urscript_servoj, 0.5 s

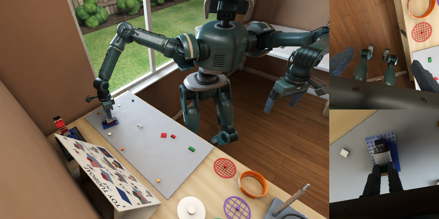R joints 63 131 -111 93 112 -44 28, 38 -672 66, 8 -5 -100, -97 -22 -7, 15. L joints 109 14 -93 80 -72 95 -114, 475 21 310, 0 0 -100, 0 -100 0, 110. Torso joints 370. Base. Camera 851 -540 797, -71 18 -68, 28 96 -4
servoj([1.1014, 2.2801, -1.9302, 1.6290, 1.9569, -0.7691, 0.4876]) # right
rq_move(221) # right
servoj([1.9079, 0.2506, -1.6174, 1.4027, -1.2545, 1.6616, -1.9815]) # left
rq_move(0) # left
set_torso([0.370])
set_base([0.000, 0.000, 0.0000])

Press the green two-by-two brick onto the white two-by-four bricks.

servoj([1.1121, 2.2641, -1.9520, 1.6178, 1.9551, -0.7543, 0.4885]) # right
rq_move(255) # right
set_base([0.000, 0.000, -0.0001])
